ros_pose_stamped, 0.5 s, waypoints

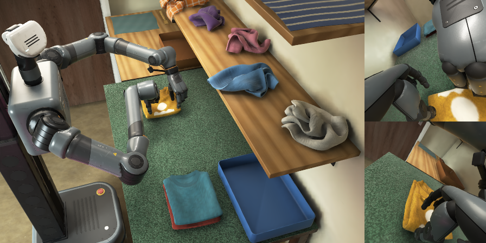R 477 76 70, 2 6 -100, 34 94 7, 27, tips 17 16 124, 26 76 125, 6 44 75, -13 40 67. L 599 74 69, -2 4 -100, -30 95 4, 27, tips 17 -17 124, 26 -76 125, 6 -44 75, -13 -40 67. Base. Camera 275 -1099 1070, 21 70 -68, 95 -30 -2
right_pose: {position: {x: 0.4770, y: 0.0757, z: 0.0704}, orientation: {x: 0.172, y: 0.985, z: 0.032, w: 0.005}}
right_gripper: {position: 0.0266}
right_thumb: {thumb_x: 0.0169, thumb_y: 0.0165, thumb_z: 0.1236}
right_index: {index_x: 0.0261, index_y: 0.0756, index_z: 0.1247}
right_middle: {middle_x: 0.0056, middle_y: 0.0436, middle_z: 0.0748}
right_ring: {ring_x: -0.0131, ring_y: 0.0399, ring_z: 0.0668}
left_pose: {position: {x: 0.5993, y: 0.0743, z: 0.0686}, orientation: {x: 0.152, y: -0.988, z: -0.020, w: 0.005}}
left_gripper: {position: 0.0265}
left_thumb: {thumb_x: 0.0166, thumb_y: -0.0168, thumb_z: 0.1238}
left_index: {index_x: 0.0262, index_y: -0.0759, index_z: 0.1254}
left_middle: {middle_x: 0.0056, middle_y: -0.0439, middle_z: 0.0752}
left_ring: {ring_x: -0.0131, ring_y: -0.0403, ring_z: 0.0669}
base: {forward: 0.0000, left: 0.0000, turn_left: 0.000}

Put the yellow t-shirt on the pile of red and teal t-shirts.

right_pose: {position: {x: 0.4759, y: 0.0816, z: 0.0700}, orientation: {x: 0.163, y: 0.986, z: 0.032, w: 0.005}}
right_gripper: {position: 0.0269}
right_thumb: {thumb_x: 0.0161, thumb_y: 0.0170, thumb_z: 0.1236}
right_index: {index_x: 0.0259, index_y: 0.0757, index_z: 0.1246}
right_middle: {middle_x: 0.0056, middle_y: 0.0433, middle_z: 0.0750}
right_ring: {ring_x: -0.0132, ring_y: 0.0399, ring_z: 0.0669}
left_pose: {position: {x: 0.5983, y: 0.0821, z: 0.0680}, orientation: {x: 0.160, y: -0.987, z: -0.020, w: 0.005}}
left_gripper: {position: 0.0268}
left_thumb: {thumb_x: 0.0166, thumb_y: -0.0165, thumb_z: 0.1238}
left_index: {index_x: 0.0259, index_y: -0.0759, index_z: 0.1254}
left_middle: {middle_x: 0.0056, middle_y: -0.0434, middle_z: 0.0750}
left_ring: {ring_x: -0.0132, ring_y: -0.0403, ring_z: 0.0670}
base: {forward: 0.0000, left: 0.0000, turn_left: -0.024}
